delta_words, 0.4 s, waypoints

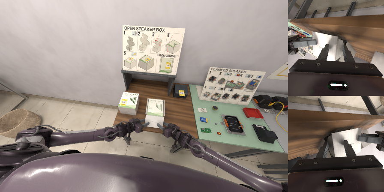R 132 700 276, -50 54 67, -87 -32 -39, 47. L 11 700 293, 72 51 46, -67 35 66, 41. Base. Head 10 52. Camera 746, 0 79 62, 100 0 0

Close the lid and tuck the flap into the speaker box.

R right 1 down 1 away 1 tipaway 0 close 1 L left 1 down 2 away 1 ccw 1 close 1 B500500500
